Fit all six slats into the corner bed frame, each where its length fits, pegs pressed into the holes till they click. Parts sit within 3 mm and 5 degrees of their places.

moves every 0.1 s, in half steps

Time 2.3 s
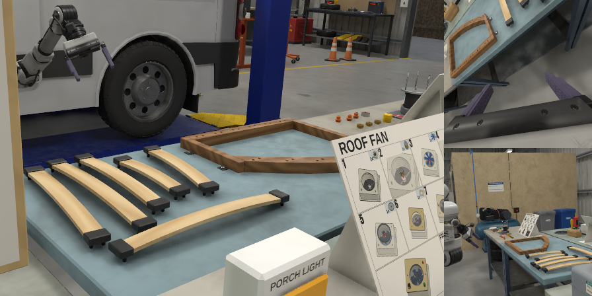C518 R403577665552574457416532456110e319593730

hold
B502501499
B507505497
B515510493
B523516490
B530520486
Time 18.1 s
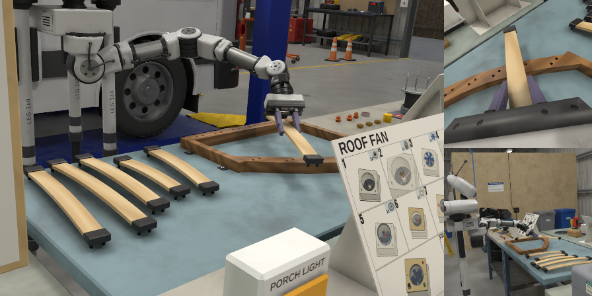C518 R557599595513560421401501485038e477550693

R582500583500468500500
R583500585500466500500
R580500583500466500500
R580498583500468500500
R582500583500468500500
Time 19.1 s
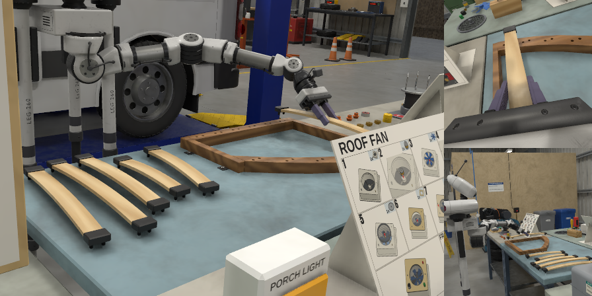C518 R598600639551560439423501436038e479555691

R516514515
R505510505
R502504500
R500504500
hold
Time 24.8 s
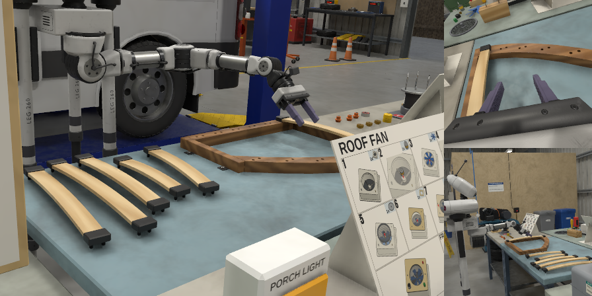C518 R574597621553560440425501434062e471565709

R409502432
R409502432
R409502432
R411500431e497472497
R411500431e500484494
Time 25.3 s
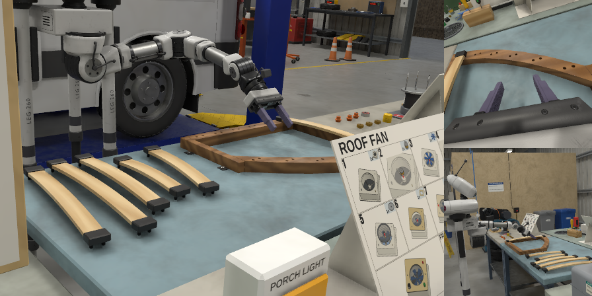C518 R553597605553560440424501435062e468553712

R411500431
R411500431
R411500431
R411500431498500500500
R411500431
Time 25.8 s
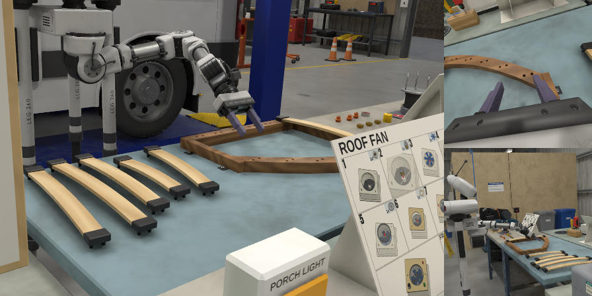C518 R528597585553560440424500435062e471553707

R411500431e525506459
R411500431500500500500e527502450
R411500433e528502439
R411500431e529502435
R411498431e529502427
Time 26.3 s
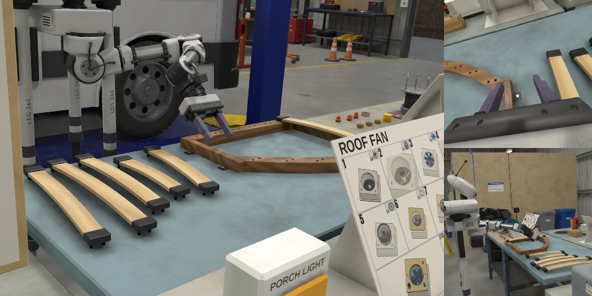C518 R505597567553560440424501435062e478554694

R411500431e527502419
R409500432498500500500e521488410
R411500431e515476404
R411500431e511480396
R411500431
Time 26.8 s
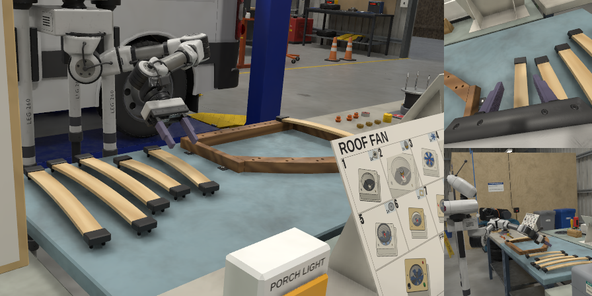C518 R484597550553560439424500434062e483551670

R411500433
R411500431
R411500431e488498385
R411500431e477494382
R411500433e473496389
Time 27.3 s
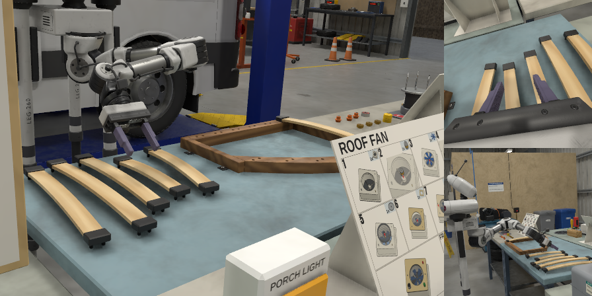C518 R461597532553560440424500434062e482551641

R411500431e464500389
R411502431
R417506438
R427512446
R452520463
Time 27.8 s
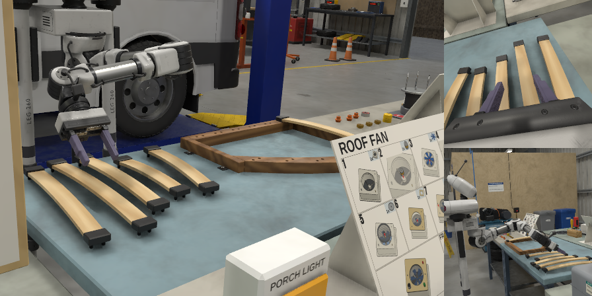C518 R438599514553560440425500434062e471552615

R474526480498500500500
R490522494
R498512499
hold
hold
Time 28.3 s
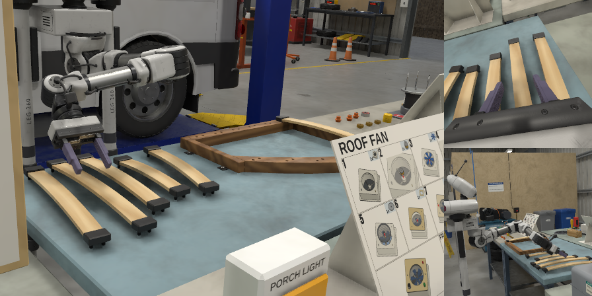C518 R436602513553560439425500434062e469555610

R503524495
R506548492
R508556490
R506546492
R503532495
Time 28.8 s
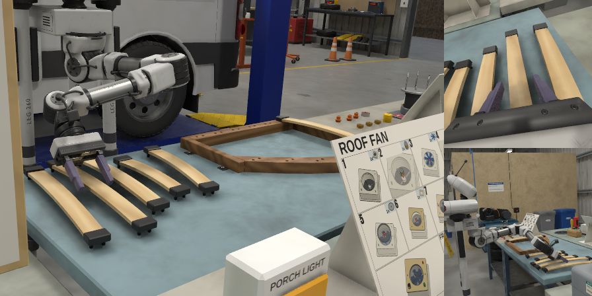C518 R438613511553560439425500434062e469560609

R503520497
hold
R502504500
hold
R500500500502500500460
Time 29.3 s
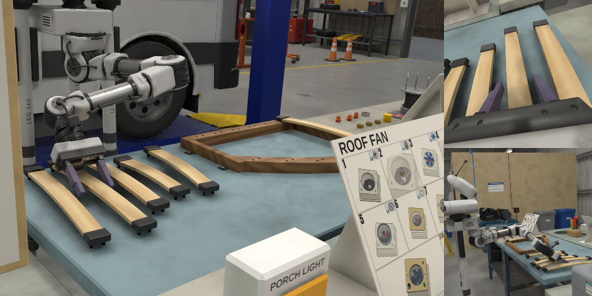C518 R438615511553560439425500434062e469562609

R500498500500500500460
R500498500500500500460
hold
hold
R500500500500500500460
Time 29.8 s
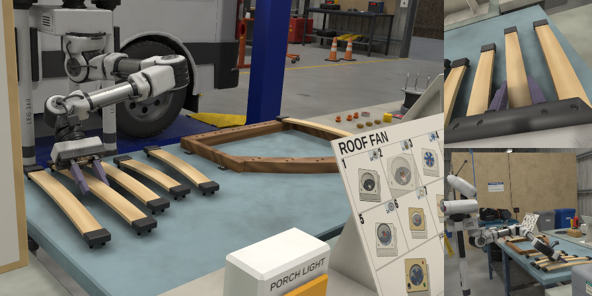C518 R438615511553560440425500434038e469562609

R500500500500500500462
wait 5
R500488500e500486502
R500472500
R502450501
R505442505
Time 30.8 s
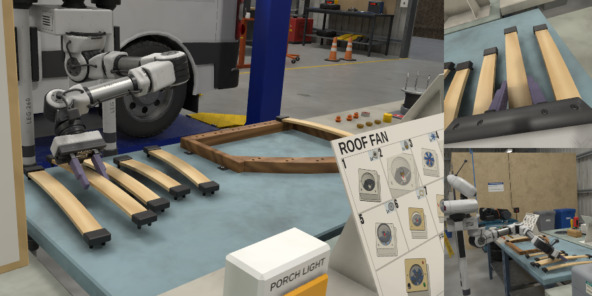C518 R438610511553560440425500434038e469558609

R508446508
R510462508
R508482506
hold
hold
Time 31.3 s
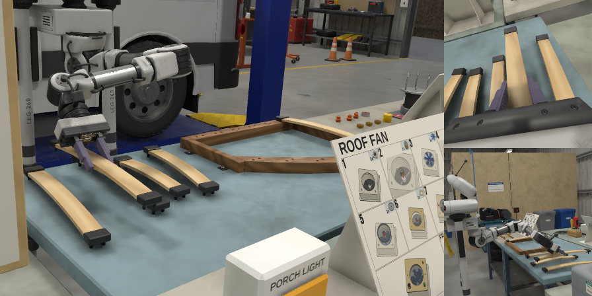C518 R440601512553560440424500434038e471554613

hold
hold
R520494516
R544488535
R567486554e538484577
R579488563e542486597
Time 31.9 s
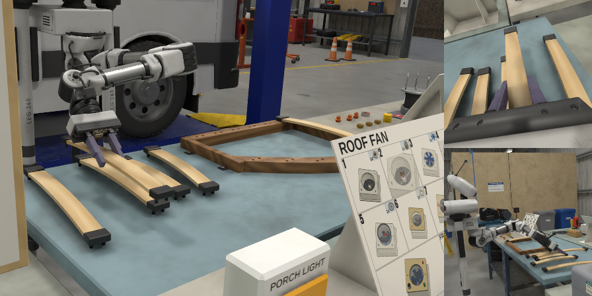C518 R446600517552560439424500435038e475553622

R587492569e541490609
R590496571e533494609
R590500572e525496611
R590500571
R590500571
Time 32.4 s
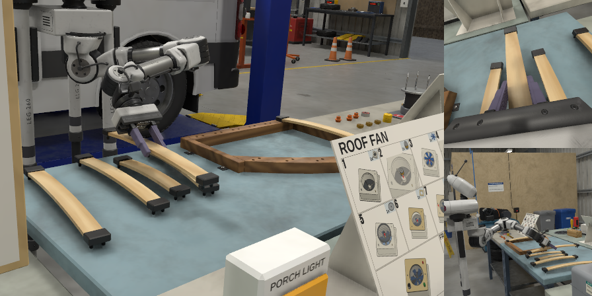C518 R470599537552560439424500435038e483551651

R590500571
R588500571e496496608
R590500571
R590500572502498500500
R590500572e480498596
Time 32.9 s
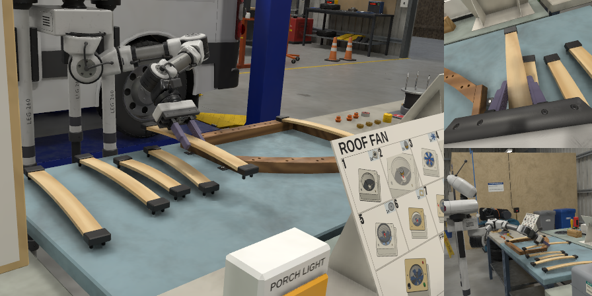C518 R493599556553560440425500434038e482552679

R590500571e476496586
R590500571e473496583
R590500571e471494575
R590498571e471492565
R588500571e471490557
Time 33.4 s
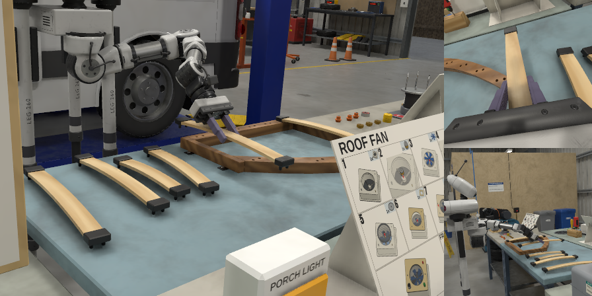C518 R516599575553560440425500434038e475551699

R588500571e472486546
R590500571e475486539
R590500571e477484532
R590500571e481484523
R590500572e484486518
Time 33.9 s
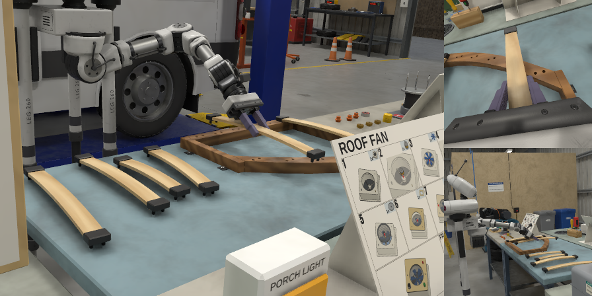C518 R539599593553560440425500434038e469547708

R590498571
R590498572
R590498571
R590500571
R590500571
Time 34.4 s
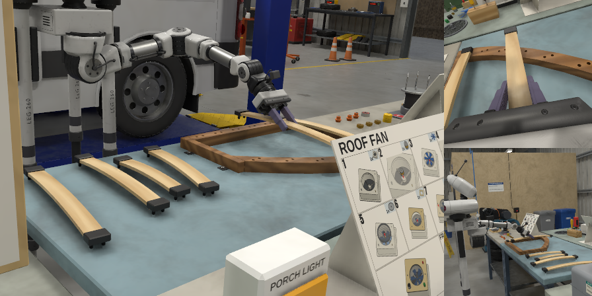C518 R562598612553560440425500434038e468553711

R588500571
R584500566
R574504558
R556512544500498498500
R538516530
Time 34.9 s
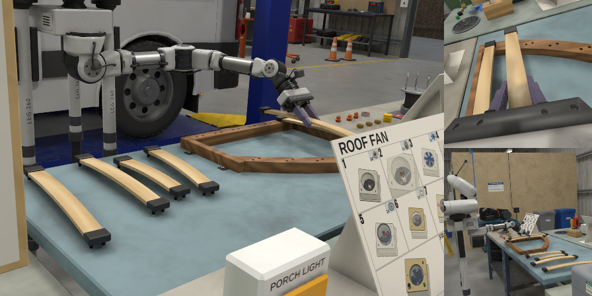C518 R582600628553559440425500434038e472566708

R520514516
R507508504
R500504500
hold
R498502500
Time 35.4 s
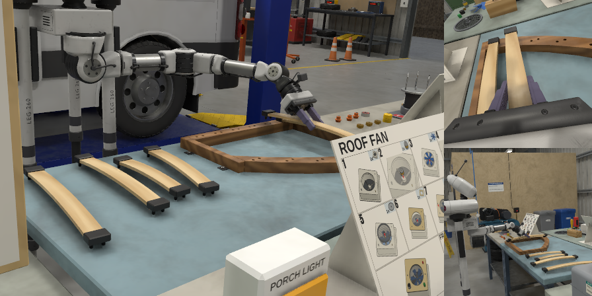C518 R584602630554559440425501433038e473568707

hold
hold
hold
R500506500
R500512500
R500516500
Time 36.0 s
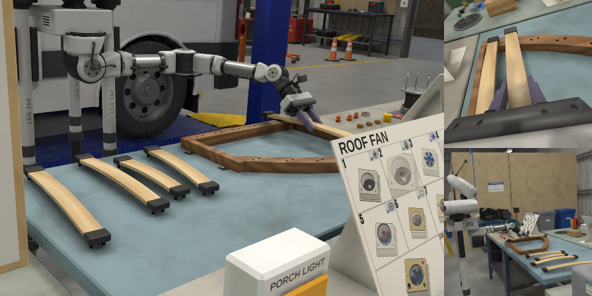C518 R584604630554559440425501433038e473569707

R500514500
R500516500
R500516500
R500518500
R500518500
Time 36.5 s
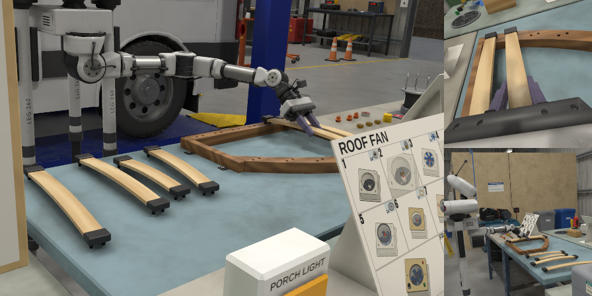C518 R584608630554559440425501433038e473571707

R500512500
hold
hold
R500512500
R500520500
R500524500
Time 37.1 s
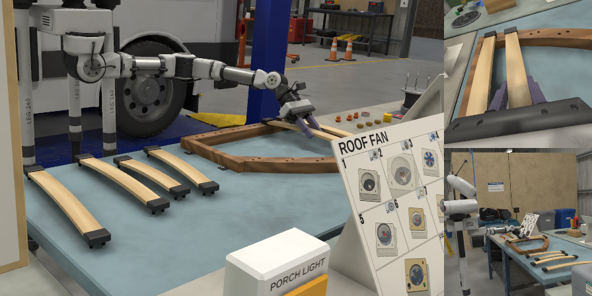C518 R584609630554558440425501433038e472573707

R500528500
R500530500
R500526500
R500518500
R498508500
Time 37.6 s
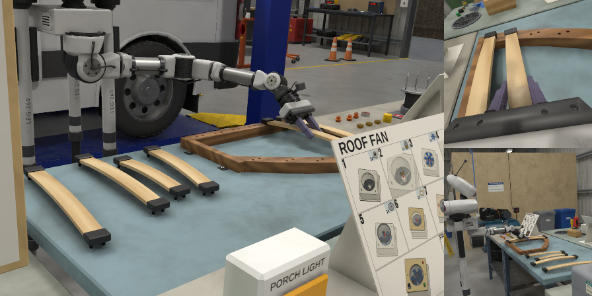C518 R584610630555558439425501434038e472573707

R498500500503500503500
R498492500
R500490500
hold
hold
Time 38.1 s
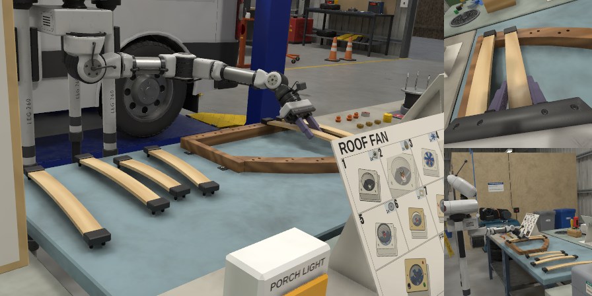C518 R584610631554559440425500434038e472572707

R500490500500500500514
hold
hold
hold
hold
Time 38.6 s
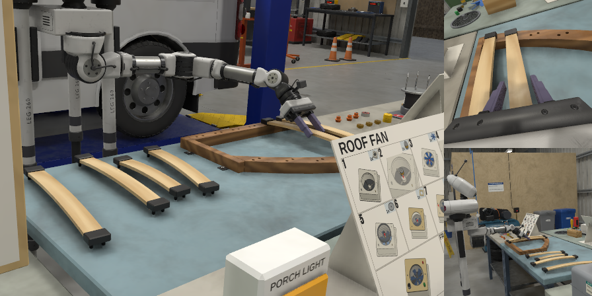C518 R584608630554559440425500434052e473571707

hold
hold
hold
R498476499
R490450492
R464444472
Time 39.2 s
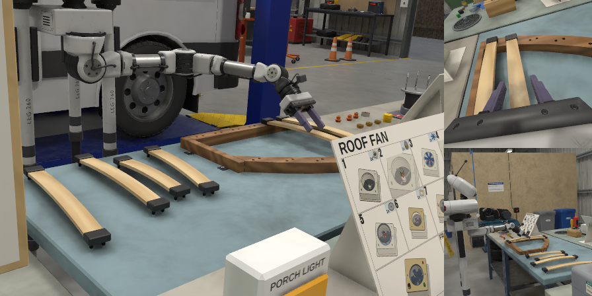C518 R583602629554559440425500434052e472569707

R436460450500500500510
R418480436
R413492431
R411500431
R410502429
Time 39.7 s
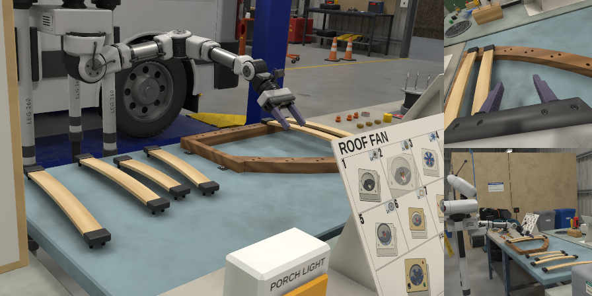C518 R564598614554559440425501433062e468553711

R411502431
R410500429
R410500429500502502500
R410500429
R413500431
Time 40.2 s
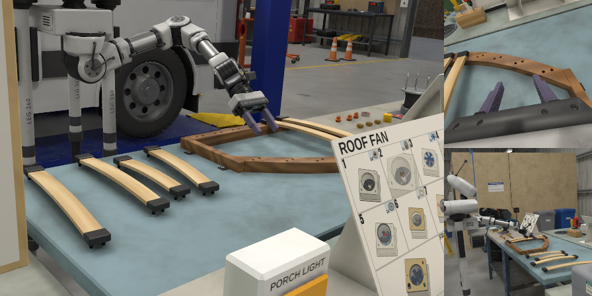C518 R539598594553559440425501434062e467541707

R412500429498502500500
R410500428
R410500429500502500500e524516465
R412500429500502500500e526508456
R413500431500502500500e527508450
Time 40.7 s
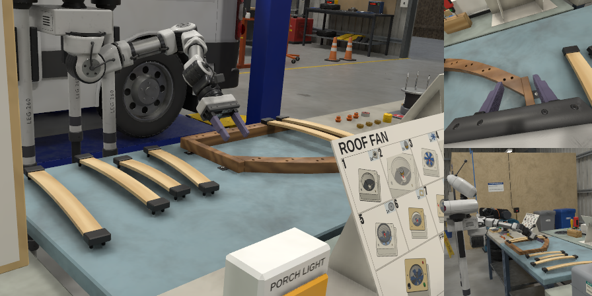C518 R516598575552559438424500436062e473546700

R411500431500504500500e527510444
R410500429e527506436
R412500429e527502427
R412500429500502500500e525502420
R410500429e523506412
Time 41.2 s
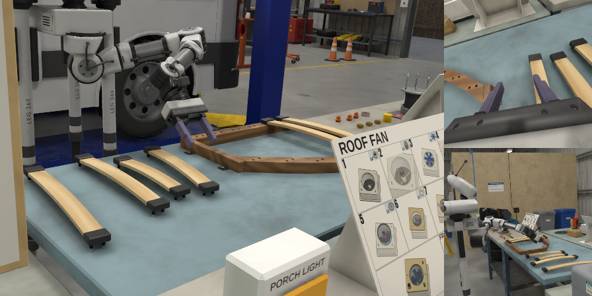C518 R493598556551559437422500437062e480548682

R410500429500504500500e518504407
R410500429e513500402
R410500429e508498399
R410500429500502502500e501500395
R412500429e492496391
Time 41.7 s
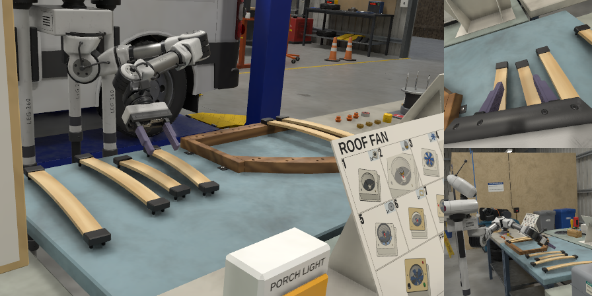C518 R470598538549560437421500439062e483548656

R413500431500502500500
R411500431
R410500429500502500500
R410500429500504500500e466502395
R410500429e459500399
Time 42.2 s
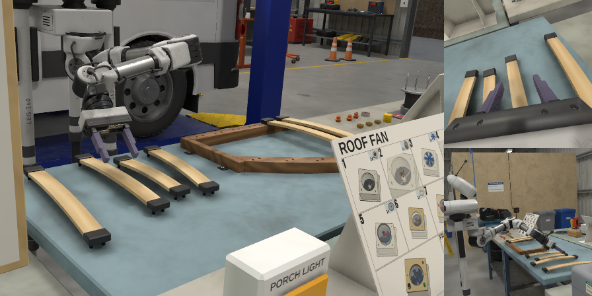C518 R450598521548560436420500440062e477549628

R413498431e450504399
R410500429e447510404
R413502431498502500500e443508411
R421508437e443510421
R431512447e446512433
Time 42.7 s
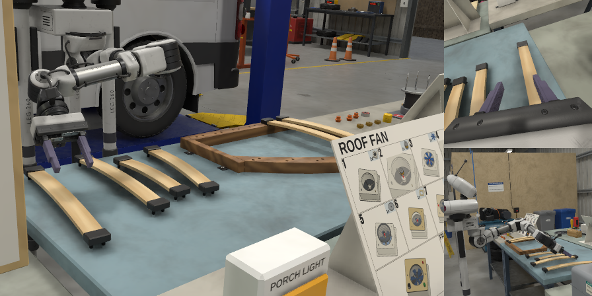C518 R426599501547560435419500441062e463550604

R454522464
R477526483
R494518493
R498508499
hold
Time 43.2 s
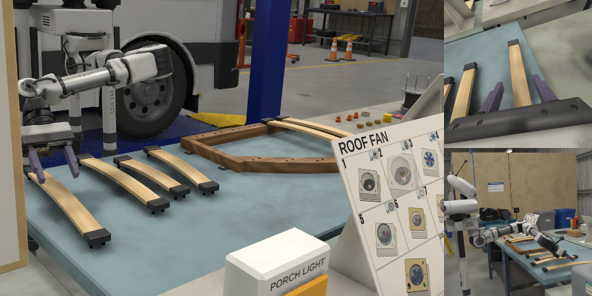C518 R421603498547560435419500441062e458553597

hold
hold
R503520497
R506540492502500501500
R508550492
R506542492
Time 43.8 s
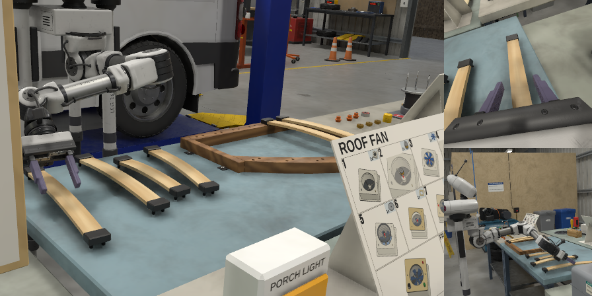C518 R423610497547561436419500441062e458557596

R505532495
R503520495
hold
hold
hold
R500500500500500500460
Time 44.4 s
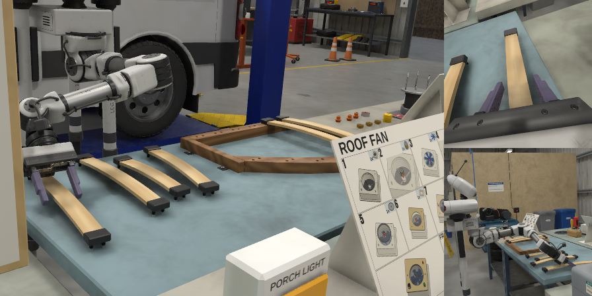C518 R423615496547560436419500441062e458560596

R500500500500500500460
R500500500500500500460
R500500500500500500460
R500500500500500500460
R500502500500500500490
R500502500500500500490
R500502500500500500490
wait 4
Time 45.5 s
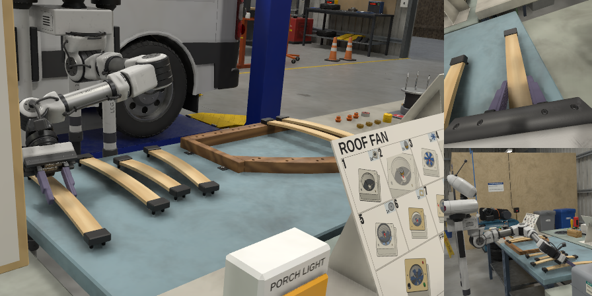C518 R423615496547560436419500441038e458560596

R500488500
R500472502
R503450503
R505438505
R508446506
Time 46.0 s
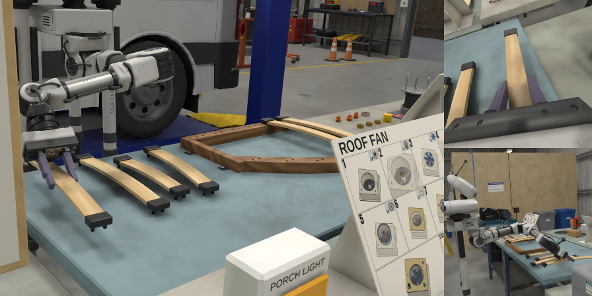C518 R424604497547561435419500441038e459556597

R510464508
R507482504e504482509
R504492501
hold
hold
hold
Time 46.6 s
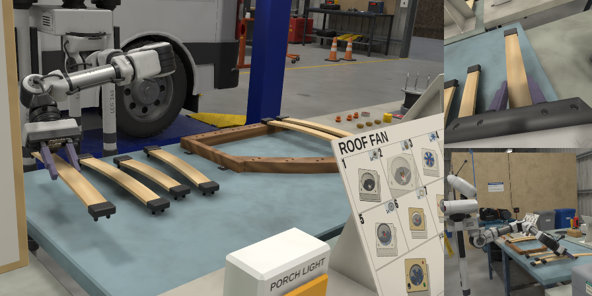C518 R425601497547561436419500441038e460552599

R519494518
R542490537
R567486555
R580490567500498500500
R586494573
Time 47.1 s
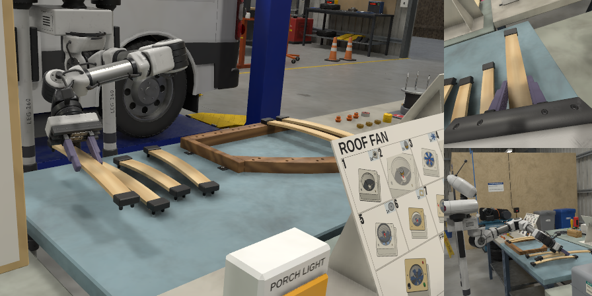C518 R437599508547560435419500441038e469550612

R588498573e551488599
R588500573500498500500e546488604
R589500575e538492604
R589500575500496500500e533494607
R588500573
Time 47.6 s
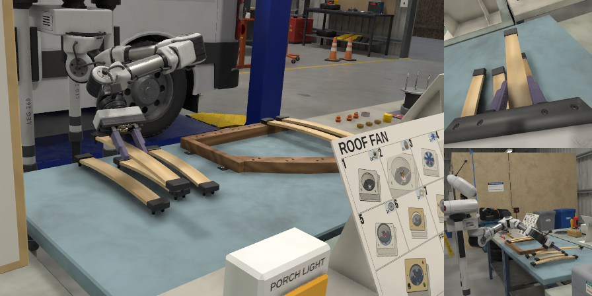C518 R460599527548560436420499440038e481548639

R588500573
R588500573500498500500e511498611
R589500575500496500500e502494607
R588500573e497498604
R588500573502496500500e492500603
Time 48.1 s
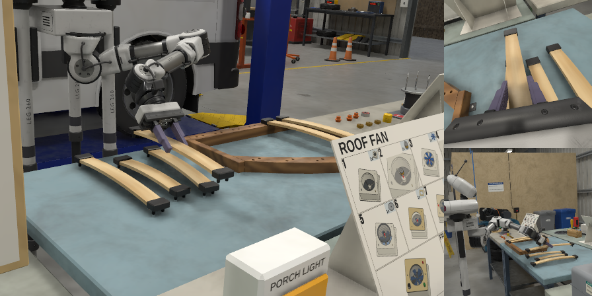C518 R480599545549560437421500438038e483548668

R591500574e485500598
R589500575500496500500e480498594
R589498575e475496591
R588500573500496500500e473492583
R588500573e471492573
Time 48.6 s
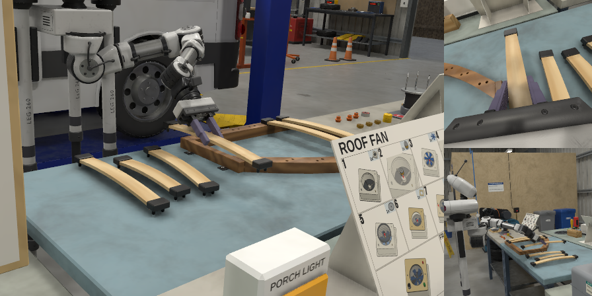C518 R505599566551560438423500436038e477547691

R588500573e470492563
R589500575500498500500e469488557
R589500575e471488548
R588500573500496500500e473482540
R588500573e476480529
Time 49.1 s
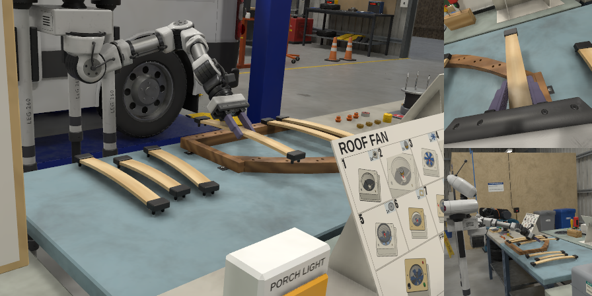C518 R528599586552560439424499435038e470544705

R588498573e481498530
R589498575e487518530
R588500573
R588500573
R588500573
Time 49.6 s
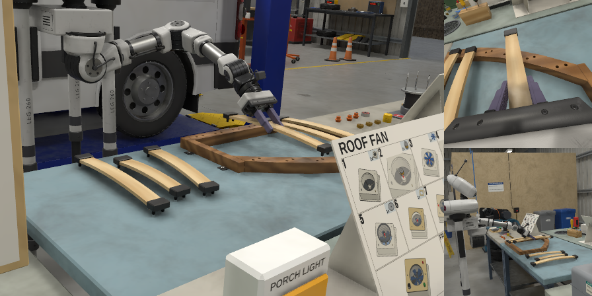C518 R551599605552560439425499434038e466547711

R583502570
R573504562
R555510546
R536516530
R518514514
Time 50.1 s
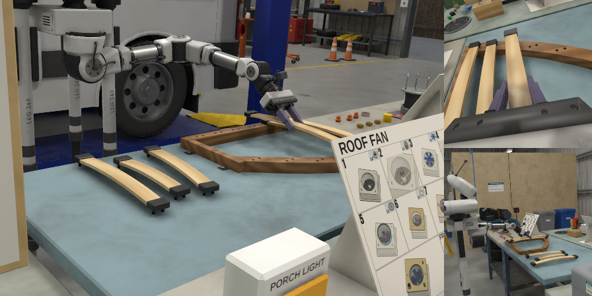C518 R567601620552560439425499434038e468559713

R507510504
R500506500
R500504500
hold
hold
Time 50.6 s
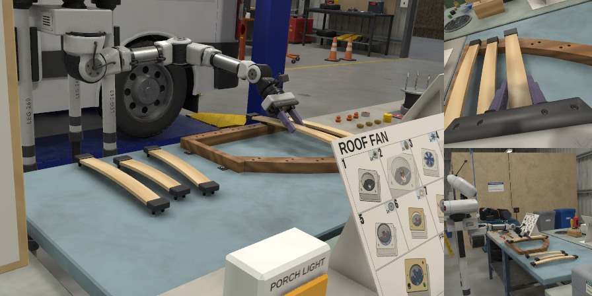C518 R568603620553560440425500434038e468560713

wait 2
R500504500
R500510502
R500514502
R500514502
R500516500
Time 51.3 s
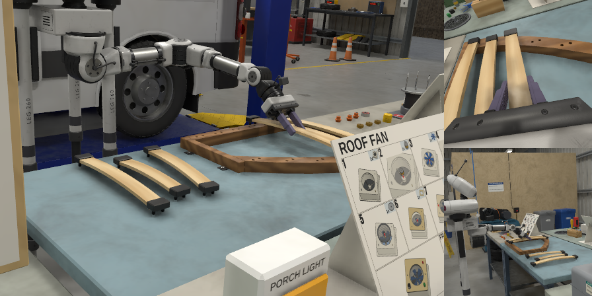C518 R568605621553560440425500434038e468561713

R500516500
R500518500
R500518500
hold
R499506502
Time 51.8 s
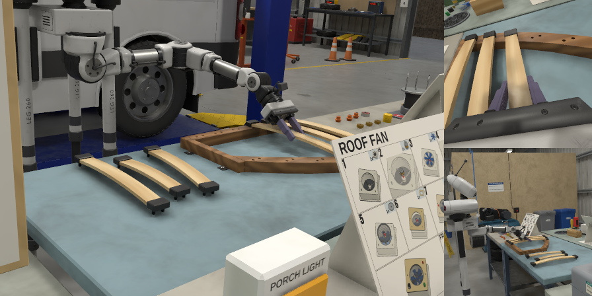C518 R568609620553559439425500434038e468563713

hold
hold
R500510500
R500518500
R500522500
R500526500
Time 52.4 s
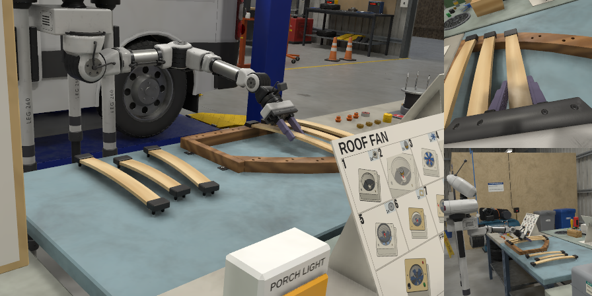C518 R568609620553559439425500434038e468564713

R500528500
R500526500
R500516502
R500508500
R500500500
